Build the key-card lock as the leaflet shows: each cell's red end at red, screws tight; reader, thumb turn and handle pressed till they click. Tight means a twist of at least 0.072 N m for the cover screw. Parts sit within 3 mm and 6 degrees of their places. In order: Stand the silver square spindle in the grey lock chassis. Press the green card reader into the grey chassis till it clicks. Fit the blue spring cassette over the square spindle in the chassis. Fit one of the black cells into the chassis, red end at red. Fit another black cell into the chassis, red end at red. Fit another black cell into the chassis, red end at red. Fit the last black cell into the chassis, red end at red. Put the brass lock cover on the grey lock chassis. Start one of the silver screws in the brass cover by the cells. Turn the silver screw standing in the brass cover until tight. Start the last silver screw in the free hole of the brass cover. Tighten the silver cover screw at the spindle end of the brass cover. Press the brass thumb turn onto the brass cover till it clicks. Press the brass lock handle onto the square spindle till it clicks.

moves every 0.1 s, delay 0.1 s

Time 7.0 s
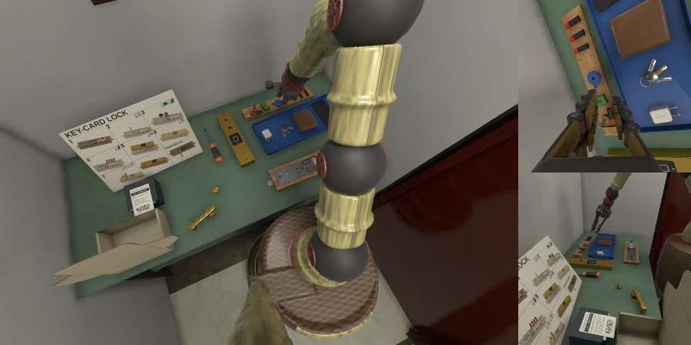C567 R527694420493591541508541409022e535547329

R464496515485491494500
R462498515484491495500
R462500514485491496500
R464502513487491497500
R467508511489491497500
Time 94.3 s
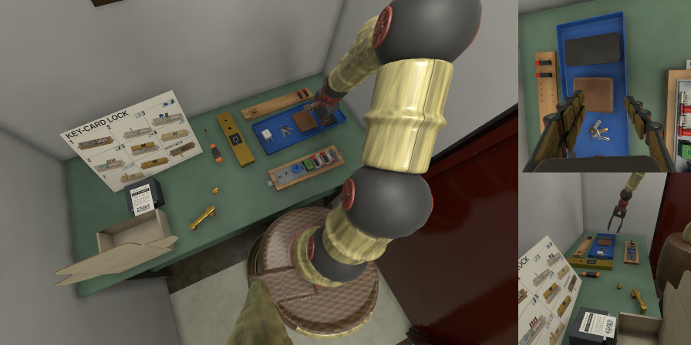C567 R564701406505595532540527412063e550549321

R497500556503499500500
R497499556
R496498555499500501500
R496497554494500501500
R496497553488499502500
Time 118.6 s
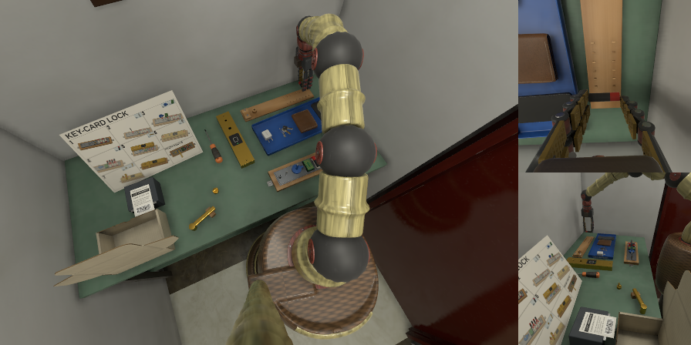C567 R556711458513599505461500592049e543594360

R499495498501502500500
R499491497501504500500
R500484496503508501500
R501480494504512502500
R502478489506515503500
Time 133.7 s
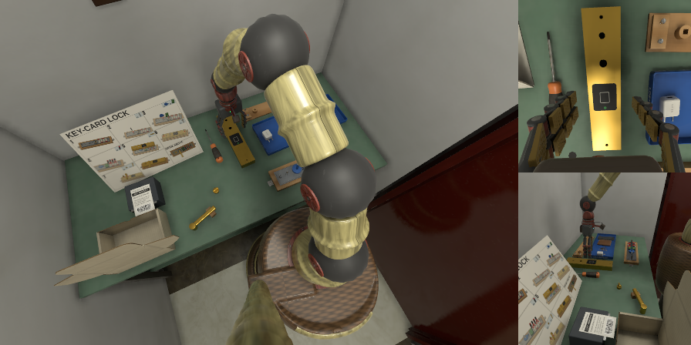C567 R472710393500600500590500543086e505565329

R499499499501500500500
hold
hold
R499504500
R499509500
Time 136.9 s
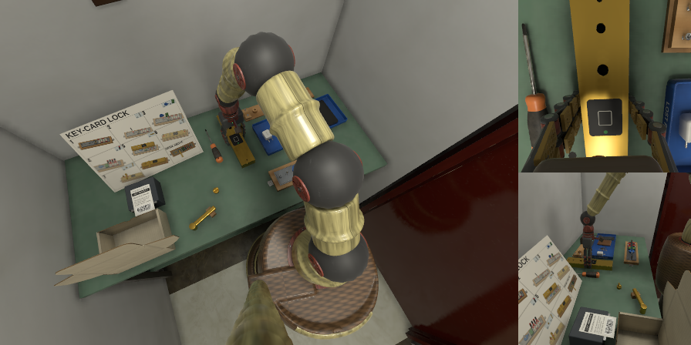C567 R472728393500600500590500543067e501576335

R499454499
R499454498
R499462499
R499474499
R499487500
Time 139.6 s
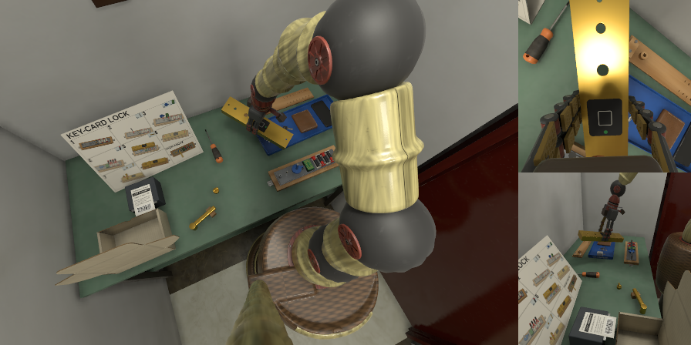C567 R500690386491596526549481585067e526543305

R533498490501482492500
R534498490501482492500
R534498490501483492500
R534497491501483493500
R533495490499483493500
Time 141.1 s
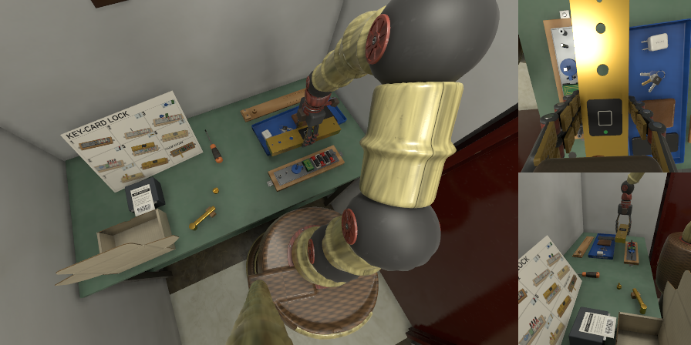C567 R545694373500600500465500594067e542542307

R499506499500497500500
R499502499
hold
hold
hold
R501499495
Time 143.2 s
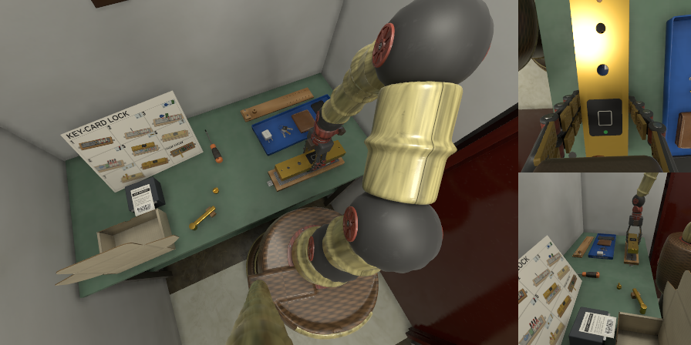C567 R554711355499600499461501592067e547547310

hold
R499499501
hold
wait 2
R499500499
R499502499
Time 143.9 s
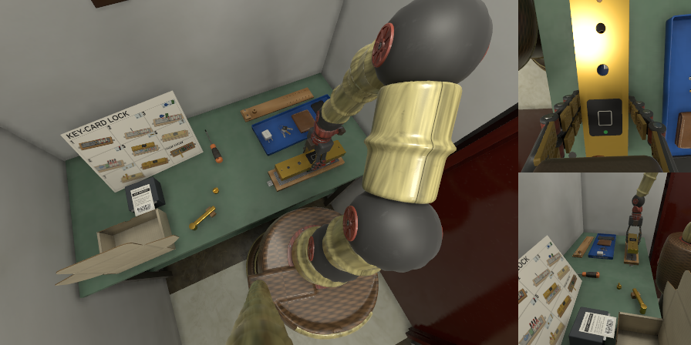C567 R554711355499600499461501592067e547548310

R499506500
R499508500
R499508499
R499507499
R499505499
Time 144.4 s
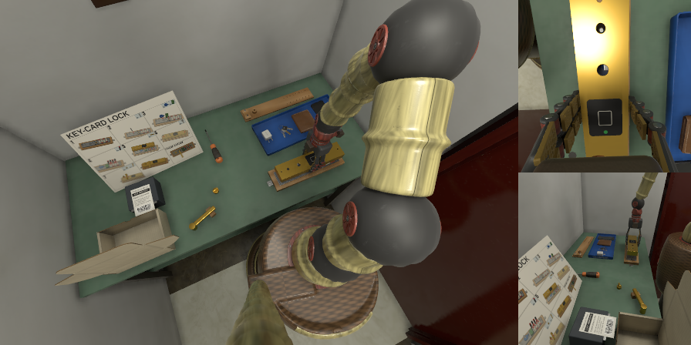C567 R554716355499600499461501592067e547550313

R499503499
hold
R499502499501500498500
hold
hold
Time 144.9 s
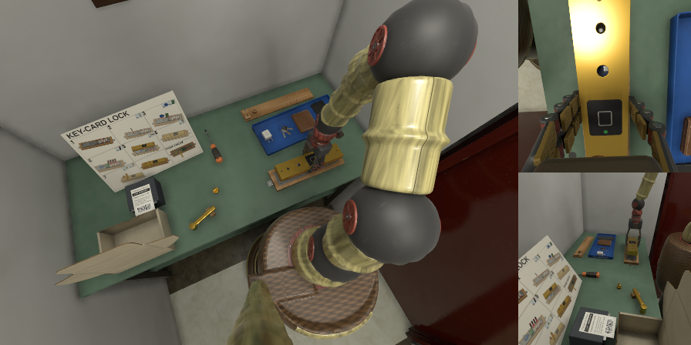C567 R554716355498600500462500592067e548551315

R500500500
R500498500
R499495499500500498500
R498493499501500498500
R498496499501500497500
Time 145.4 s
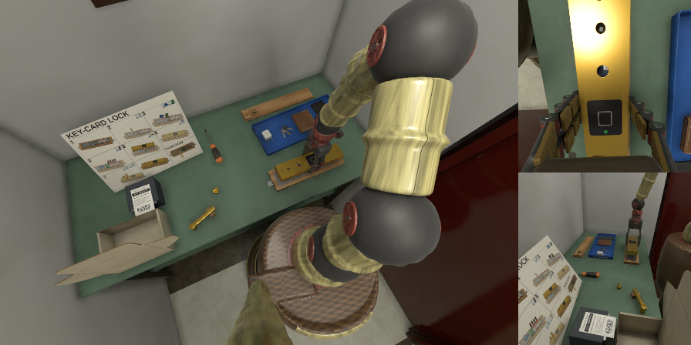C567 R554716355500600500462500592067e547551314

R499502499501500497500
R499504499
R499503500
hold
hold
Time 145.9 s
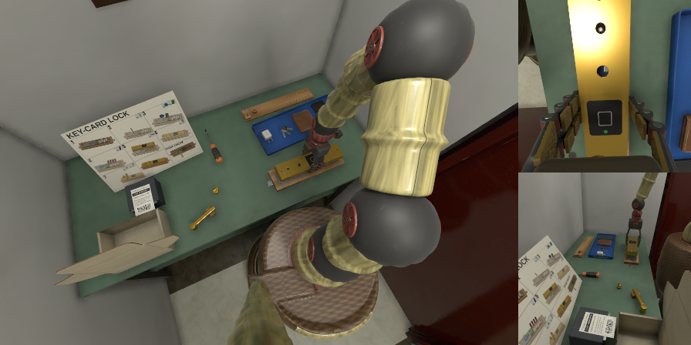C567 R554716356502600501462500592067e547551314

hold
R499499499
R499496499
R499491499
R499486500
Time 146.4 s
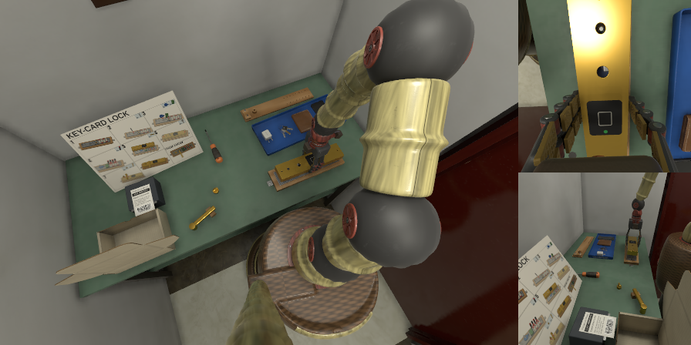C567 R554716355503600501462500592067e546550313

R499485500
R499488499
hold
R499497500
hold
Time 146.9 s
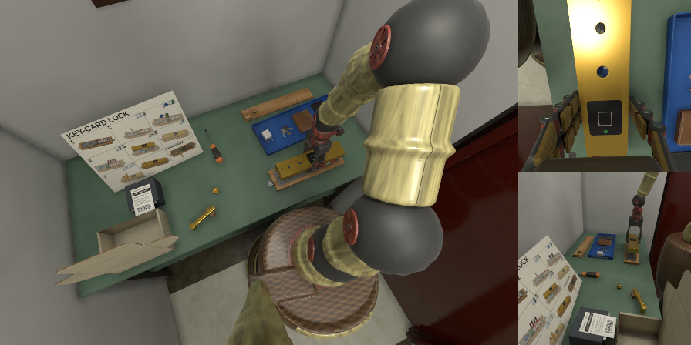C567 R554711355503600501462500592067e546547310

hold
R498500500500500499500
R497501501500500498500
R496503501501499497500
R496505501501499497500
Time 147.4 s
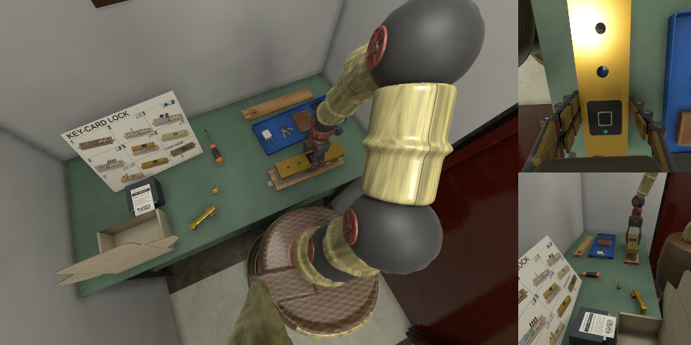C567 R553712356505600501462501592067e545548310

R497507500501500498500
R498507500
R499506499
R499505500
R499503500
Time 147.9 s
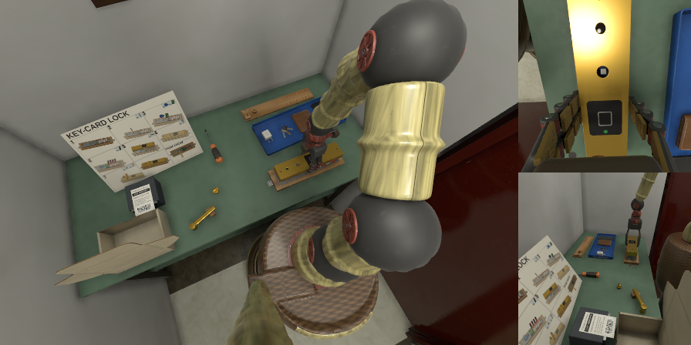C567 R552716356507600502461501592067e544551313

R499501500
hold
hold
R499500498
R499501497
R499505497
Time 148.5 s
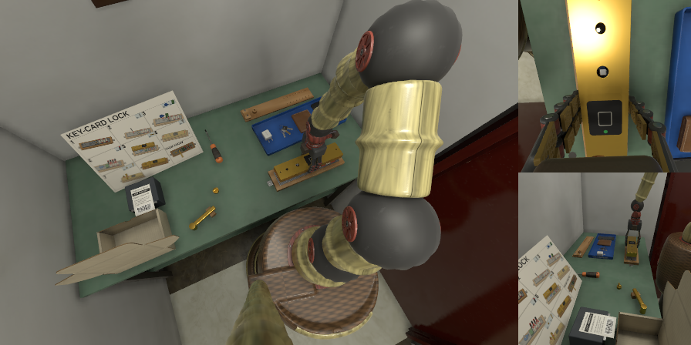C567 R553718356507600502461501592067e544552314

R500508498
R500511499
R499510499
R499508499
R499504499
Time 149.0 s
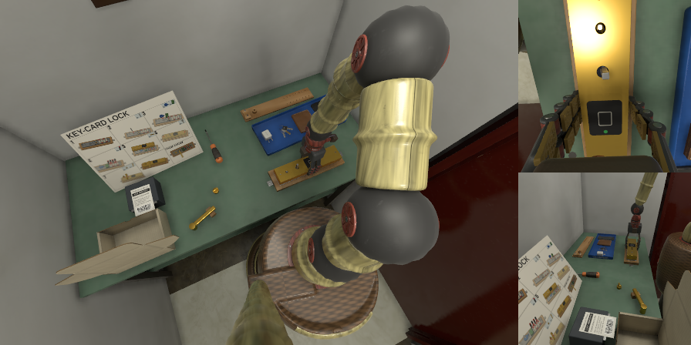C567 R553723355507600502462501592067e544555317

R498501499
hold
hold
R499502499500500500513
hold
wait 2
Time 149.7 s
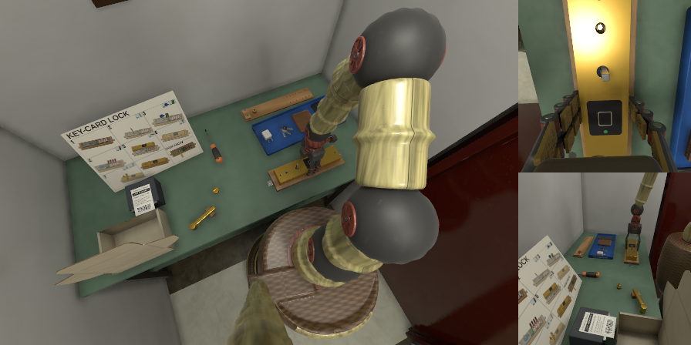C567 R553724355507600502461501592067e544556318

hold
hold
R499499500
R499497500
R499493500
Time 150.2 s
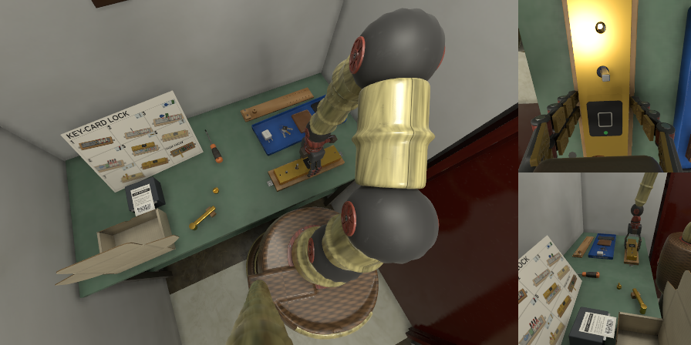C567 R553724355507600502461501592080e544556318

R499484499
R498475499
R498469499
R498467499
R499473499
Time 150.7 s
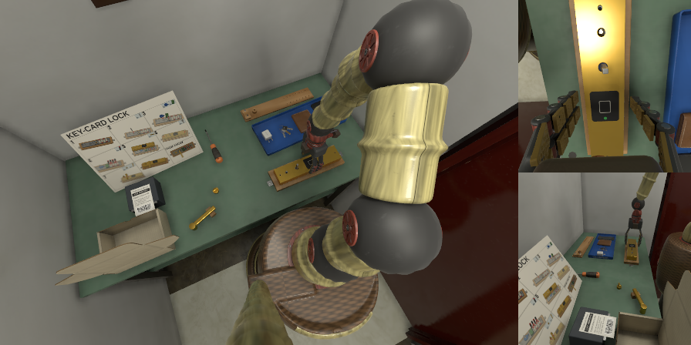C567 R553713355507600502461500592080e544550311

R499482500
R499492500
hold
hold
R499500500
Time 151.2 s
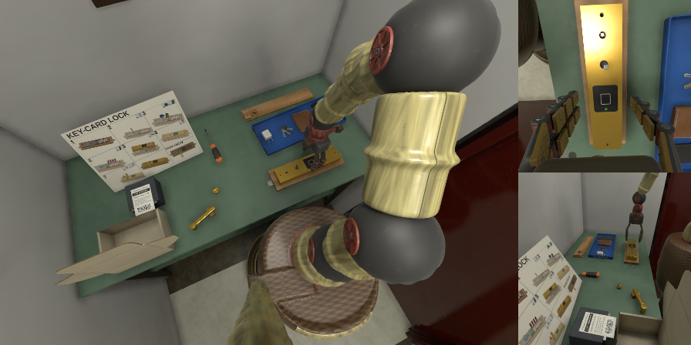C567 R553706355507600502461501592080e544544305

hold
B498500505
B491499519
B483497537
B476495552
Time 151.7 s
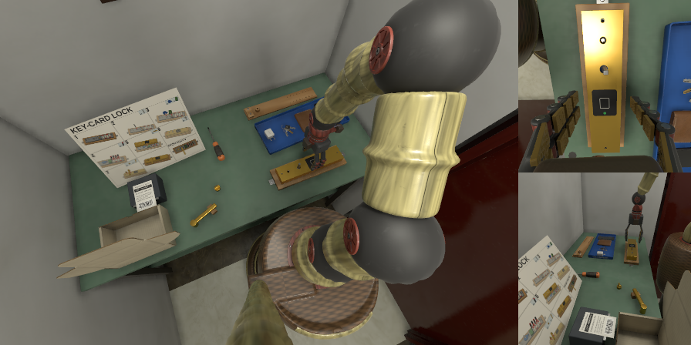C567 R553707354507600502461501592080e545544304

B474495558
B475495554
B480496542
B489498523
hold
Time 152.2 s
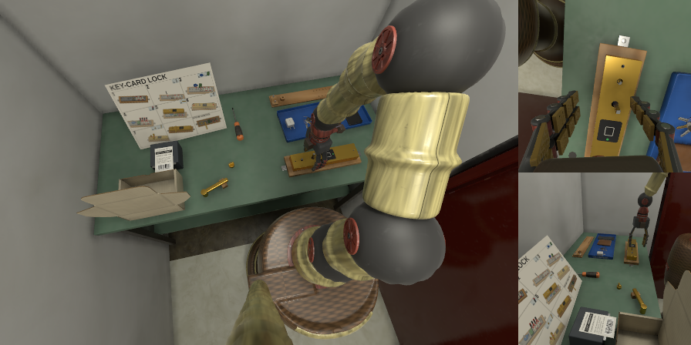C567 R555706355507600502462501592080e547544306

hold
hold
hold
hold
hold
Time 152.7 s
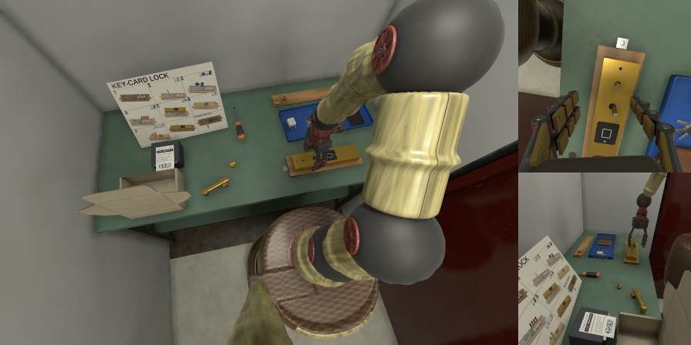C567 R555706354507600502461501592080e547544303

hold
hold
R500493500500499500460
R500487501501499500460
R498478507502498501460
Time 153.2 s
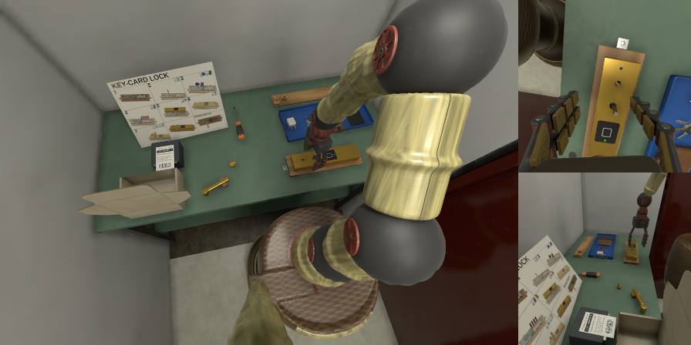C567 R555705354507600502461501592080e547543303

R494474516503496501500
R489481533507494502500
R486493546511492503460
R485503553512492503460
R484507554512491502460
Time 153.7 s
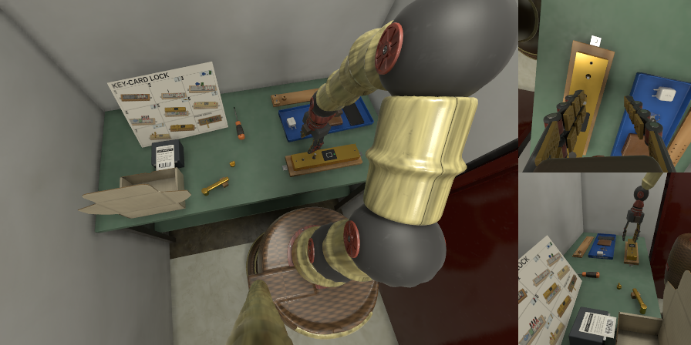C567 R550697370504599515452489587058e546541301

R484508552511491501465
R484505551509491500500
R484503551507491499500
R484502552507491499500
R484501553506491499500
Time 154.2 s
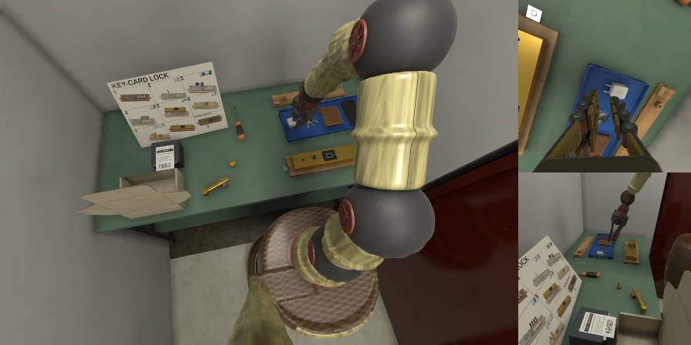C567 R542701398500596529439477576018e543548314

R484499553504491499500
R483497552501491498500
R484496551498491498500
R484495549493492498500
R485494547488493498500
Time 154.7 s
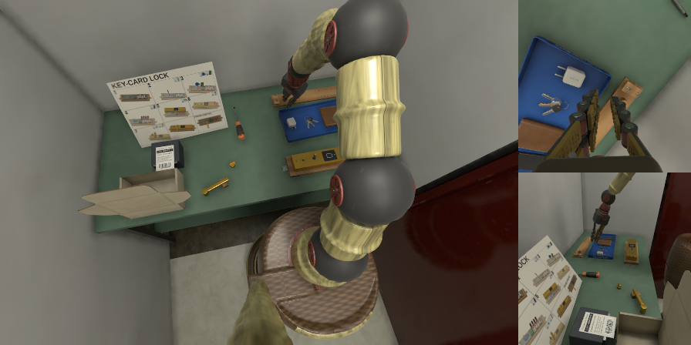C567 R534701425498596529427479565018e540558329

R486497543485493498500
R488502537486494499500
R491511528488495499500
R494516520491496499500
R496519511494497499500
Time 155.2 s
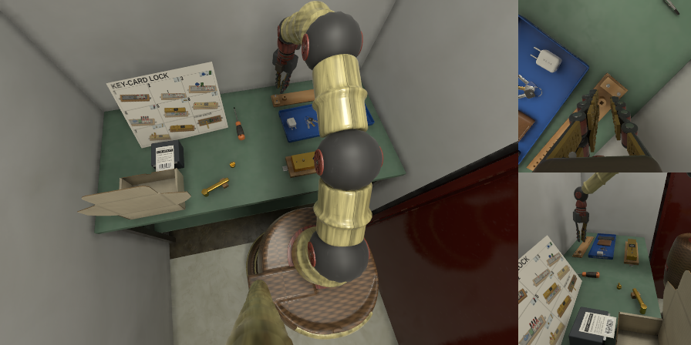C567 R528702443499600506420496560018e536577348

R498517505497498500500
R500512501
R501506500501499500500
R501501499501499500500
hold
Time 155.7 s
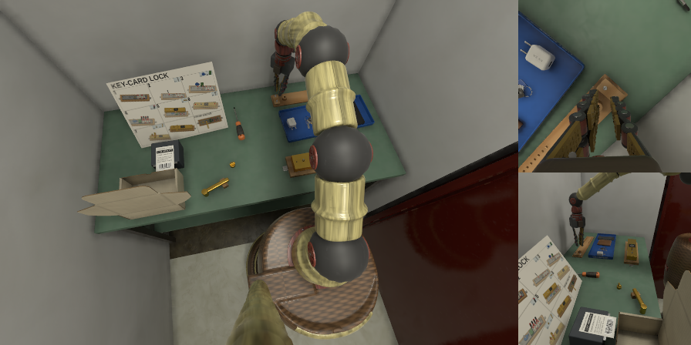C567 R527711447500600500418500557018e535588355

hold
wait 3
R502498498
R502497498
hold
R501498499
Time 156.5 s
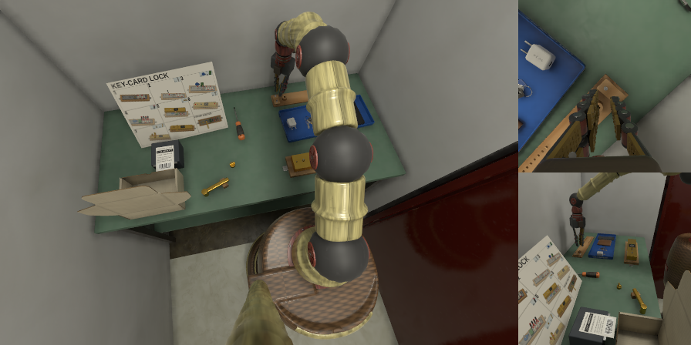C567 R527711447500600500418500557018e535588355

hold
hold
R500501499
R500505499
R500512499
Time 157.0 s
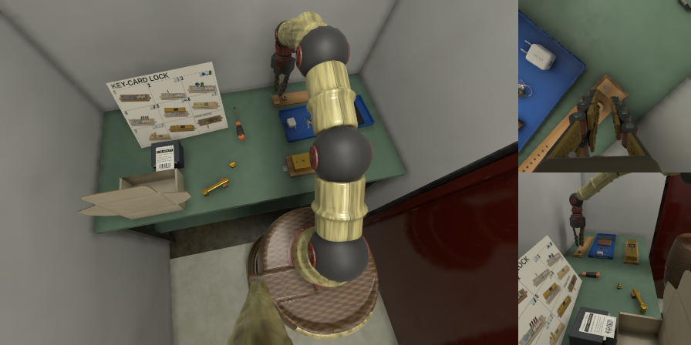C567 R527711447500600500418500557018e535588355

R500518499
R500522499
R500523499
R500519499
R500514498
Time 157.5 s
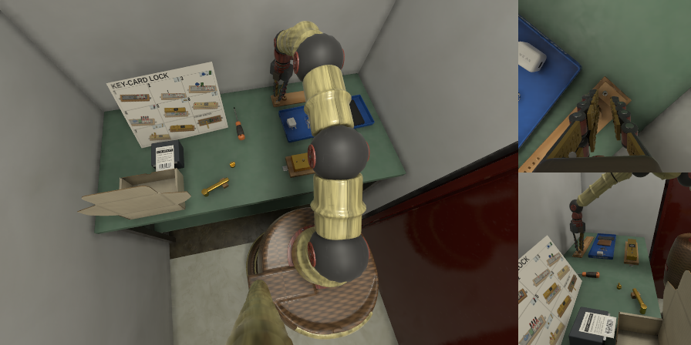C567 R527721447500600499418500557018e535594358

R501506499
R501502499
R501500499
hold
hold
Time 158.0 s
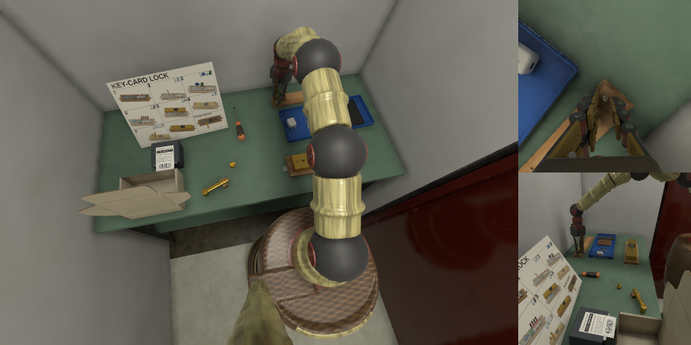C567 R527726447500600500418500557018e535597359

hold
R500498499500500500482
hold
hold
R501498499
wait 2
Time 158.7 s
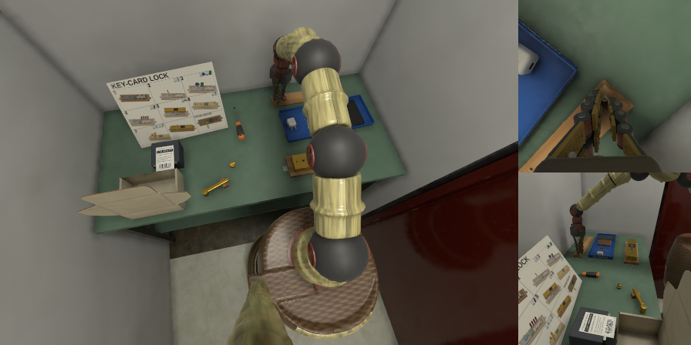C567 R527726447500600500418500557010e535597359

hold
hold
hold
R501496499
R501494499
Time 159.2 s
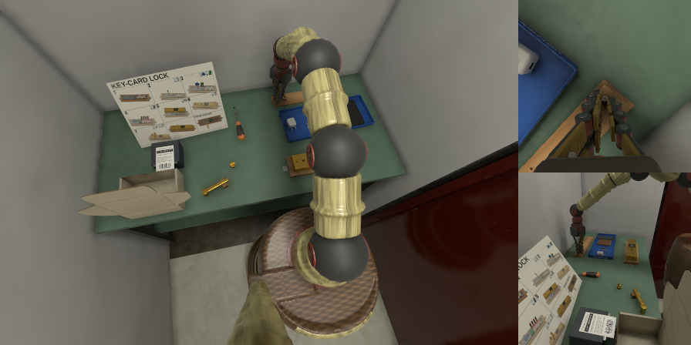C567 R527726447500600500418500557007e535597359

R501489498
R501486498
R500477499
R500470499
R500469499
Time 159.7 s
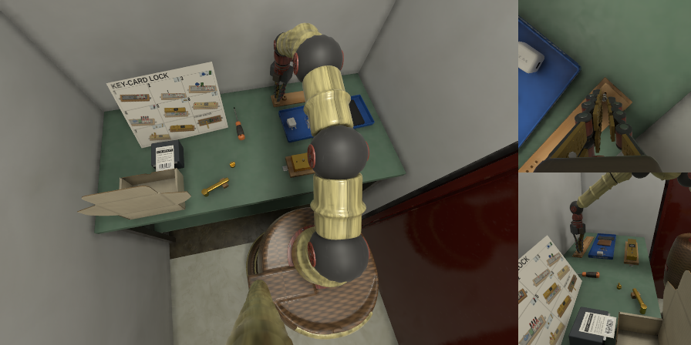C567 R527721447500600500418500557007e535594357

R501477498
R501487499
R501494499
hold
hold
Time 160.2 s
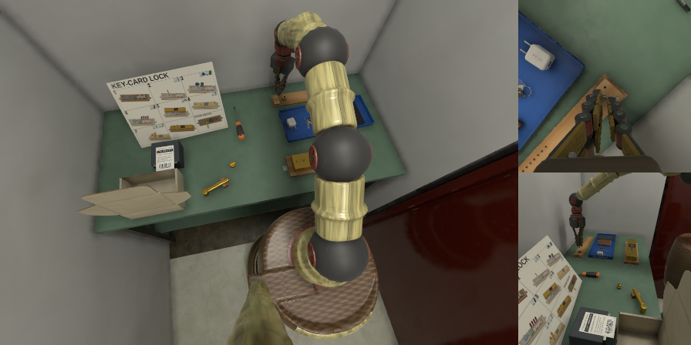C567 R527711447500600500418500557007e535588355

R501493498
R502486497501500500500
R508476493504501501500
R516472486508502501500
R526476477512503501500
